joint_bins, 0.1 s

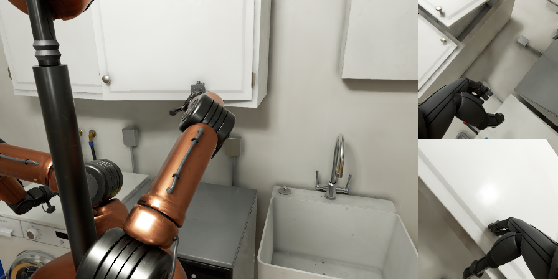R joints -39 66 30 64 2 -19 -40, 452 459 1395, 40 72 -57, 26 50 82, 81, tips 13 -10 103, 18 89 104, 4 90 105, -11 90 102. L joints -30 -64 -131 92 -113 -54 24, -22 663 1023, 54 39 -74, -60 -43 -67, 40, tips 13 -13 104, 18 -66 105, 3 -66 105, -11 -66 102. Torso joints 287. Camera -18 -559 1629, 43 84 -33, 89 -46 -2

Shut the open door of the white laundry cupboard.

124 131 124 120 133 131 127 255 128 128 128 128 128 128 128 128 128 128 128 128 128 128 128 128 128 128 128 129 128 128 128 128 128 128 128 128 128 128 128 128 128
